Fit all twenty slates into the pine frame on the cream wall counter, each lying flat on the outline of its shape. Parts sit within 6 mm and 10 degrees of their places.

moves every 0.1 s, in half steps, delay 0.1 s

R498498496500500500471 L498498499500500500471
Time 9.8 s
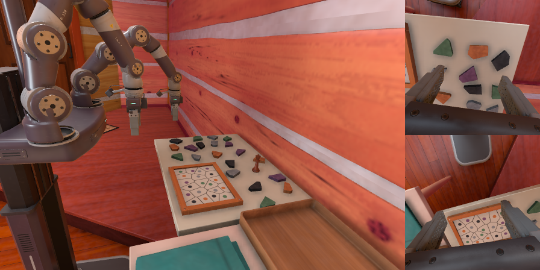C523 R439581449500600501479499598094e409470417 L462601556500600500478500598094e423495528

R501500488 L488496499
R504502476 L476494500
R509502455 L456494501
R515504435 L435492504
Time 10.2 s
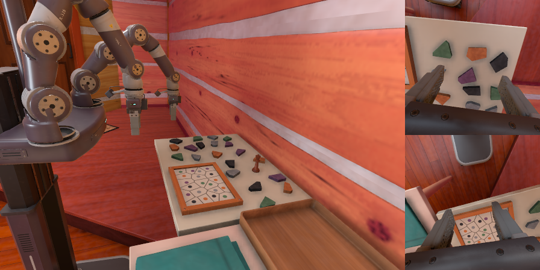C523 R440582446500600501478499598065e409469416 L459601557500600500478500598094e421494528

R520506421 L416490506
R522508411 L407488509
R524508405 L403488511
R524508405 L401490510
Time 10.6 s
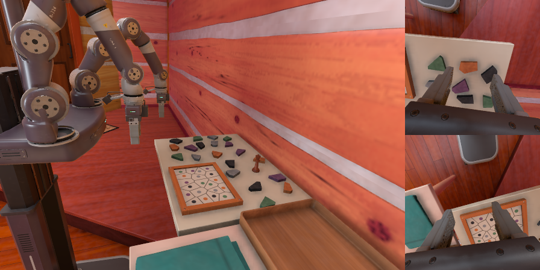C523 R446583426500600502479499598065e411469408 L438599559501600500478501598065e409486530

R525508406 L401490510
R526508404 L400490512
R526508404 L400490512
R524508405 L401488510501502503500
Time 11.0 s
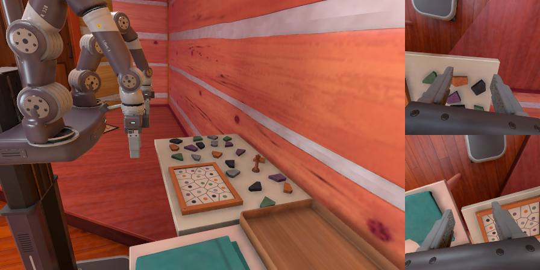C523 R451585408500600502479499598065e414469403 L419597561501600500478501598065e399482531

R525508403497502501500 L400488509
R526508404 L398490511
R526510404 L400490512
R526510404 L400490512
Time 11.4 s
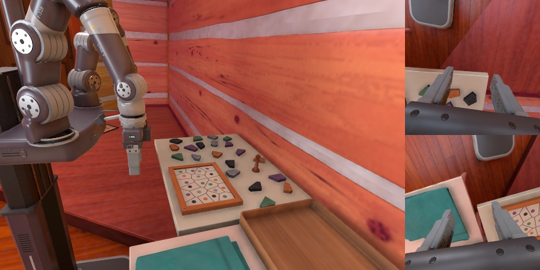C523 R457587387500600501479499598065e420471395 L397595564501600500479500598065e387479531

R524508412 L408492510
R520506424 L421492509
R515504442 L439492507
R511502462 L459494506
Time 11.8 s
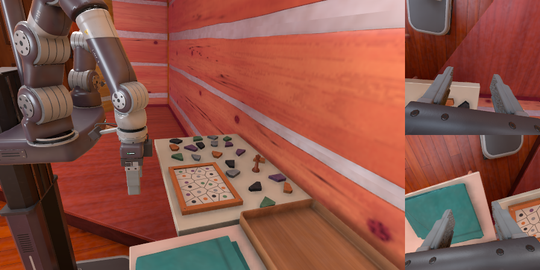C523 R462589368500600501479499598065e426475384 L377593566501600500479500598065e375477531

R507502478 L478498504
hold
hold
hold
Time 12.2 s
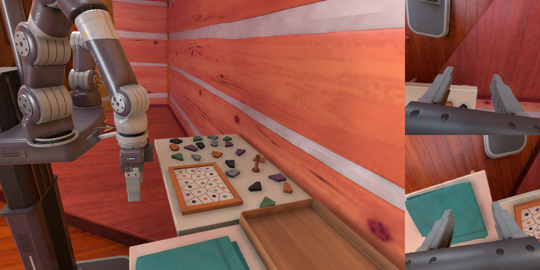C523 R463590366500600500479500598065e427476383 L375593567500600500479500598065e374477531

B503502496
B510508485
B519515471
B528522458
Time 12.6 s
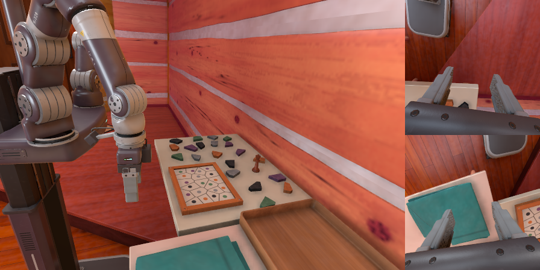C523 R462590365500600500483500598065e427476384 L380593568500600500482500598065e377477532

B536528447
B542532438
B546534432
B548535429
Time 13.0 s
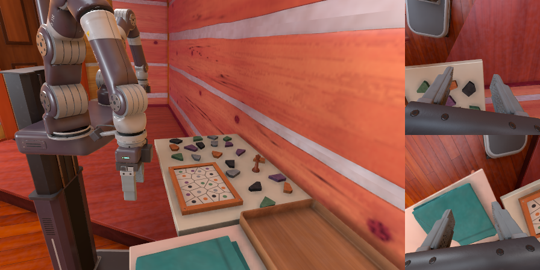C523 R463589366500600500500500600065e430476389 L417593581500600500499500600065e404477544

B548535429
B545533432
R499500496 B541530439
B535526448
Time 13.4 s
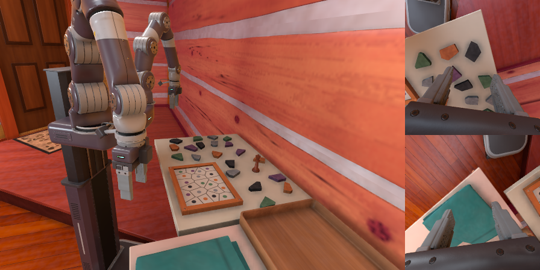C523 R462589366500600500521500598065e435476396 L464593586500600500521500598065e443477553

L494496497 B527521459
B518514472
B508507487
hold
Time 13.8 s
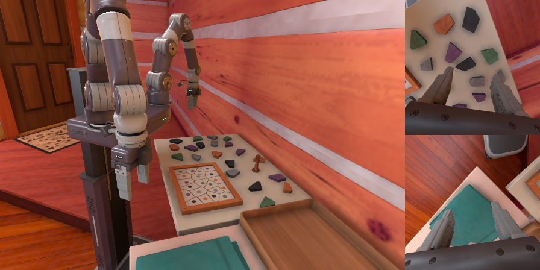C523 R463590366500600500532500595065e438476399 L488593584499600500532500595065e467477553

hold
hold
hold
hold
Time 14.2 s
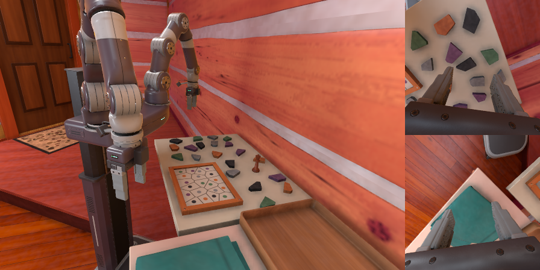C523 R461589366500600500532500595065e439476399 L486593584500600500532500595065e468477554

hold
hold
hold
hold
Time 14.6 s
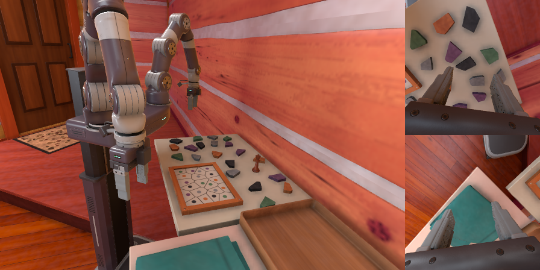C523 R462589366500600500532500595065e439476399 L487593584500600500532500595065e468477554

R498506500e500506500 L498506500e500506500
R500518500e500520500 L500518500e500520500
R500528500e500528500 L500526500e500528498
R500524500e500526502 L500524500e500526498
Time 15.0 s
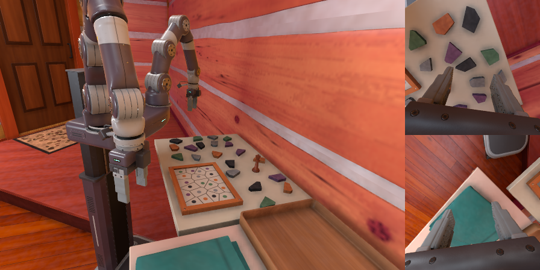C523 R462593366500600500532500595065e439480399 L487597584500600500532500595065e468481554

R498512500e500514502 L498512500e500514500
hold
hold
hold
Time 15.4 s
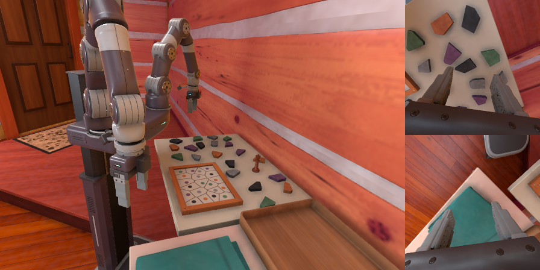C523 R462595366500600500532500595065e439482399 L487599584500600500532500595065e468482554

hold
L504504502500488500504
L510510505500472500500
L515518509500456500500
L519524513500442500500
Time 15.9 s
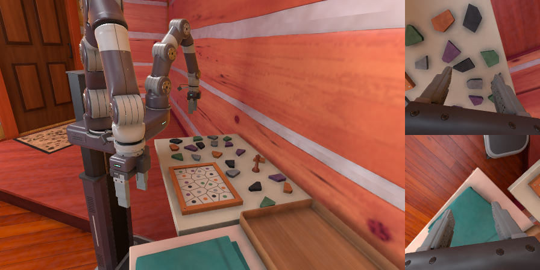C523 R462595366500600500532500595065e439482399 L488600585500600500521500598069e469483555

L523528518500428500500
L527532518502422498500
L527532518502420498500
L527532518500418500500
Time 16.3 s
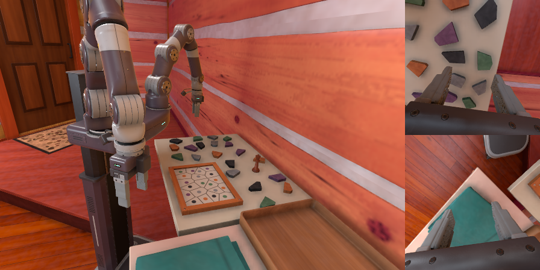C523 R462595366500600500532500595065e439482399 L494607589500600500463500593069e476491562

L527532518500418500500
L527532518500418498500
L527532518502418498500
L527532518502418500500
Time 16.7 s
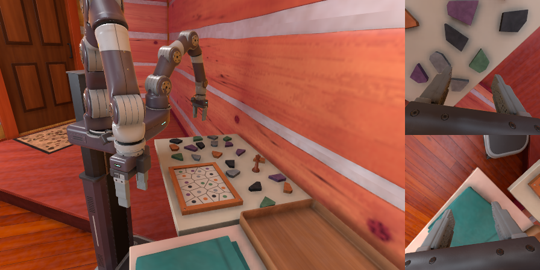C523 R462595366500600500532500595065e439482399 L500614593500600499419500559069e480496566

L527530518500418498500
L527530518500418498500
L525532518502418500500
L525532518502420500500
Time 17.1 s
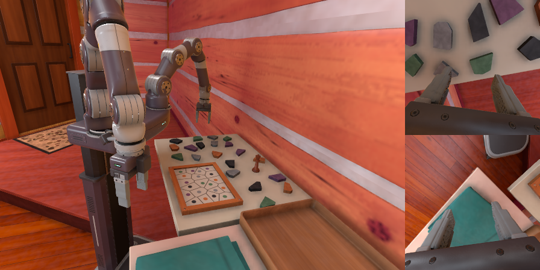C523 R462595366500600500532500595065e439482399 L506621597500600499400500499069e485504570

L527532518502420498500
L527530518502418498500
L525530518502418498500
L525532518500418498500
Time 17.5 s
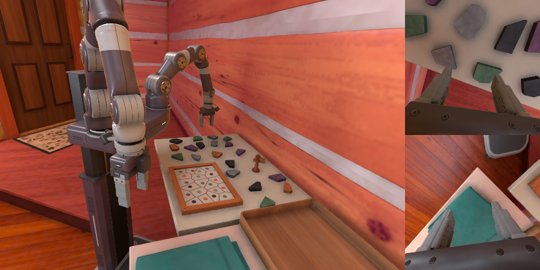C523 R462595366500600500532500595065e439482399 L513630602500600500425500434069e491515574

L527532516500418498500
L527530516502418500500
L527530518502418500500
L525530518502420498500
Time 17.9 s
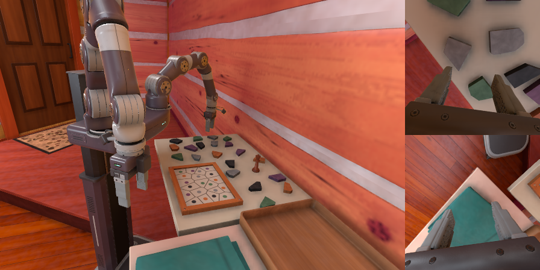C523 R462595366500600500532500595065e439482399 L519636605499600500471500404069e494522576

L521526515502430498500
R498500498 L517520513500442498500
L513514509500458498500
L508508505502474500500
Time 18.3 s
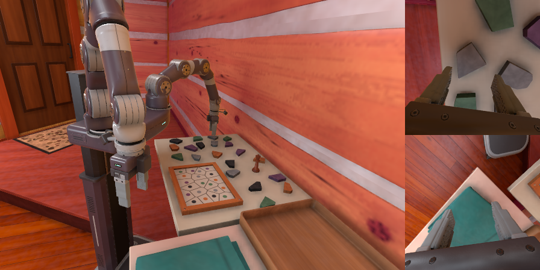C523 R462595366500600500532500595065e439482399 L524643609500600499525500403069e497530578

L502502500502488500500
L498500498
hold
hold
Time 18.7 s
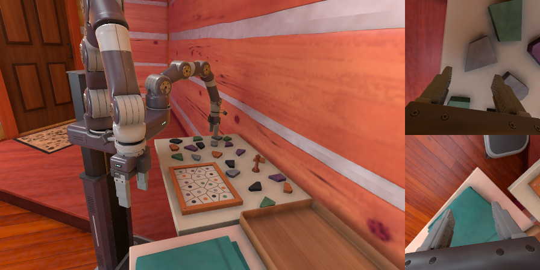C523 R462595366500600500532500595065e439482399 L525644610500600500536500407069e498532578

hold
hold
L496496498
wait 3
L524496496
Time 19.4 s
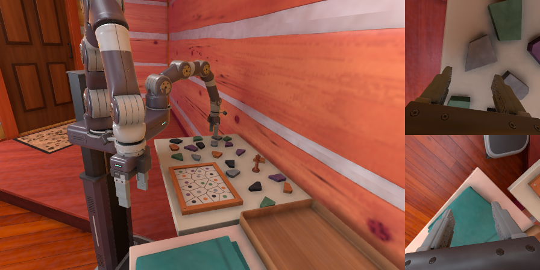C523 R462595366500600500532500595065e439482399 L525644609500600500536500407069e498532578

L549496493
L536498494
hold
hold
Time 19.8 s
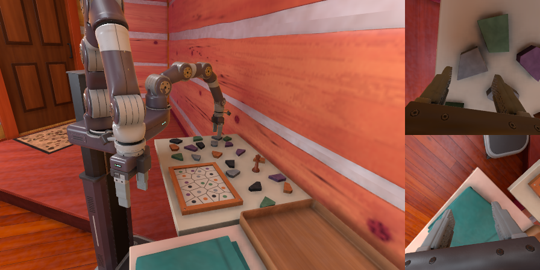C523 R462595366500600500532500595065e439482399 L532644608500600500536500407069e501534576

hold
hold
hold
L498506498
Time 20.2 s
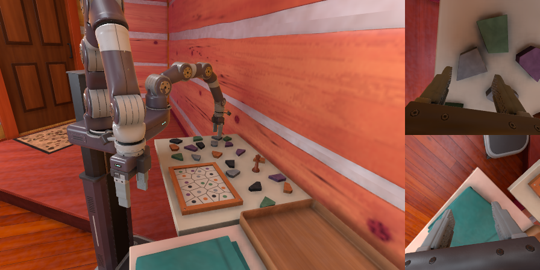C523 R462595366500600500532500595065e439482399 L532644609500600500536500407069e501534576

L498516498
L498524500
L498528500
L498530500
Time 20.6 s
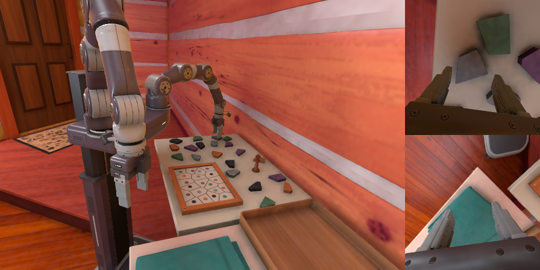C523 R462595366500600500532500595065e439482399 L532647608500600500536500407069e501537576

L498530498
L498524498
L498516500
hold
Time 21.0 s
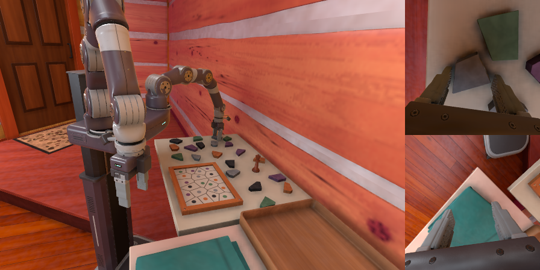C523 R462595366500600500532500595065e439482399 L532654608500600500536500407069e502543577

hold
L498504500
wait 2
L498500500
L498494500
hold
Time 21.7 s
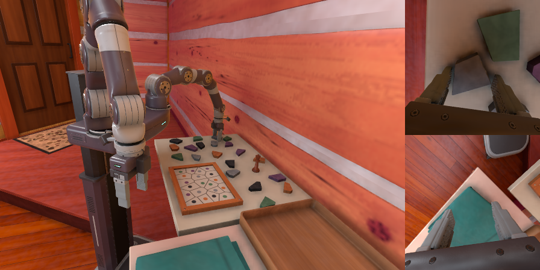C523 R462595366500600500532500595065e439482399 L532654608500600500536500407069e502544577

hold
L496496498
L496496498500500500481
hold
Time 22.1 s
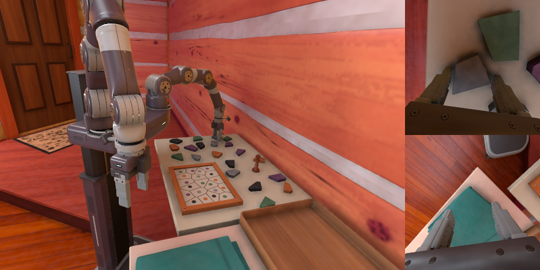C523 R462595366500600500532500595065e439482399 L532654609500600500536500407068e502543577

hold
hold
L498494500500500500492
L498476500
L498458498
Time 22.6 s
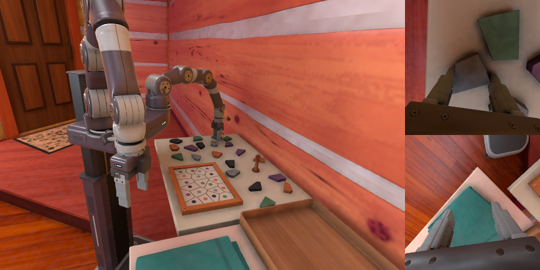C523 R462595366500600500532500595065e439482399 L532654609500600500536500407058e502543577

L497454490500502500500
L491460477500506500500
L487468459500512500500
L484476439498518500500
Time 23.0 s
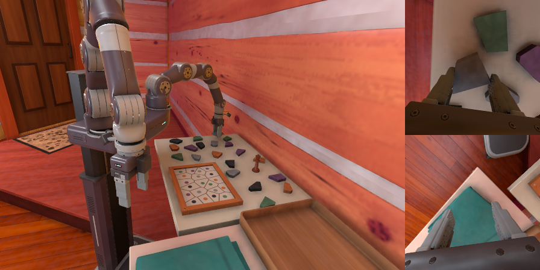C523 R462595366500600500532500595065e439482399 L532645606500600500534500406058e501534575

L477486418498522500500
L472494402500526500500
L471496396500528500500
L471498396498530500500
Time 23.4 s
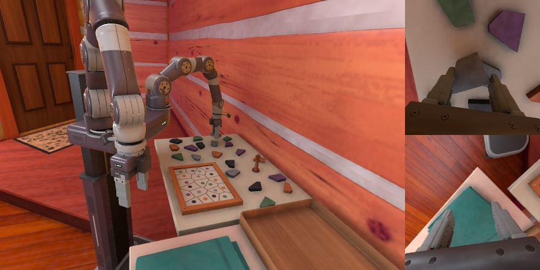C523 R462595366500600500532500595065e439482399 L527642586500600501515501401058e503522565

L471498398498530500500
Re500500502 L471498398498528502500e523480451
L473498396498528502500
L473500396498530500500
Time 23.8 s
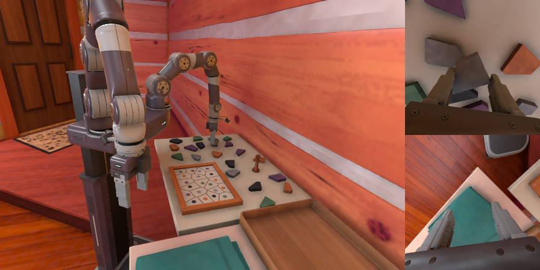C523 R462595366500600500532500595065e439482399 L521642567500600501496501400058e506518557

Re500500498 L471498398498530500500e503494428
Re500500496 L471498398500528500500e482498415
Re500500496 L471498398500528500500e470500410
Re500500496 L471498398500530500500e468500410
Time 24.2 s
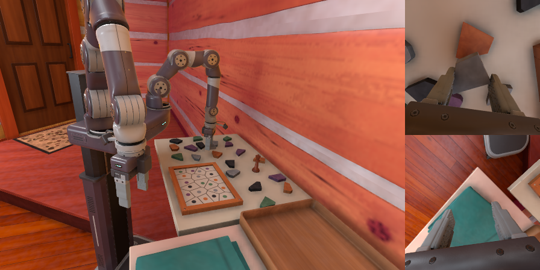C523 R462595366500600500532500595065e439482399 L515642544500600500474500404058e507516541

Re500500496 L473498398500530502500e466500410
Re500500496 L475498398500530502500e464500411
L477496400500528500500e466500412
R498498502 L477496400500528500500e464498413
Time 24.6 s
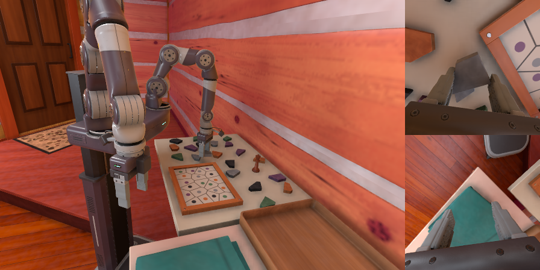C523 R462595366500600500532500595065e439481399 L509642521500600500452500412058e502516521

L478496404498528500500
L480496412498524500500
L485498429498518500500
L489502447498514502500
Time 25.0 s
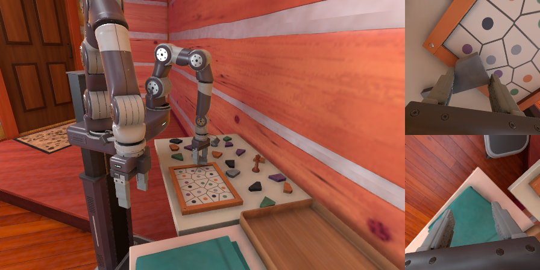C523 R462595366500600500532500595065e439481399 L503642500501600500435501424058e496516502

L496504466498510502500
L499506482500506500500
hold
L500500500
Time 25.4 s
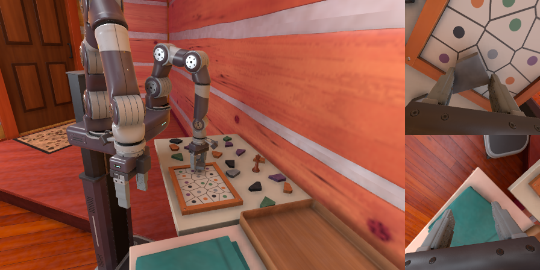C523 R462595366500600500532500595065e439481399 L501644492500600500429500430058e495518495

hold
hold
hold
hold
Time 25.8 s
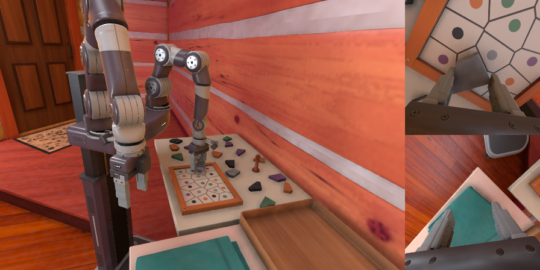C523 R462595366500600500532500595065e439481399 L502644492500600500429500430058e494518495

L500500502
L502500504
hold
hold
hold
